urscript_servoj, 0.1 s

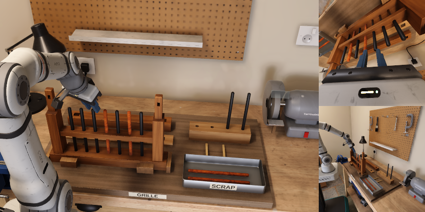R joints -14 -16 134 -17 39 37, 415 45 286, 42 -9 -90, 22 98 1, 24. Torso joints 546. Camera -455 -477 1001, 77 26 -58, 32 -95 1
servoj([-0.2413, -0.2766, 2.3466, -0.2954, 0.6894, 0.6526])
rq_move(200)
set_torso([0.546])

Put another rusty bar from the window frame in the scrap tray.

servoj([-0.1514, -0.2528, 2.3467, -0.2533, 0.6472, 0.5421])
rq_move(196)
